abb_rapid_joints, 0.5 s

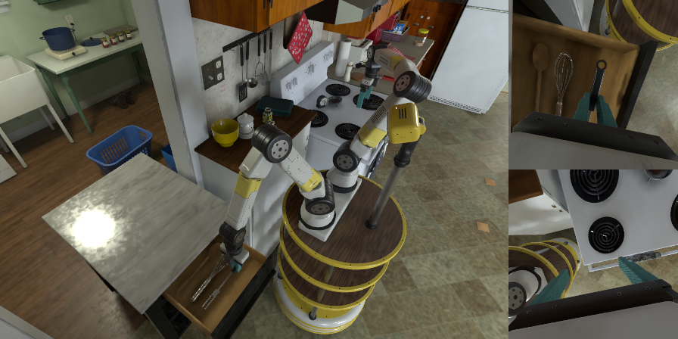R joints -4 -24 -54 104 -26 84 -47, 169 -523 1189, 0 0 -100, 0 -100 0, 110. L joints 32 23 -38 127 22 28 4, 250 514 870, 0 0 -100, -100 0 0, 17. Camera -155 933 1992, 42 -58 -69, -81 -58 -1
T_ROB_R: MoveAbsJ [-4.4,-24.1,-54.1,103.7,-25.6,84.2,-47.2], vmax, fine, tool0;
T_ROB_R: g_MoveTo 110.0;
T_ROB_L: MoveAbsJ [32.2,22.5,-37.7,127.4,22.4,27.7,4.1], vmax, fine, tool0;
T_ROB_L: g_MoveTo 17.0;

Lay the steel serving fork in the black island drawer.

T_ROB_L: MoveAbsJ [47.6,34.5,-21.1,126.9,34.8,14.3,-7.5], vmax, fine, tool0;
T_ROB_L: g_MoveTo 0.0;
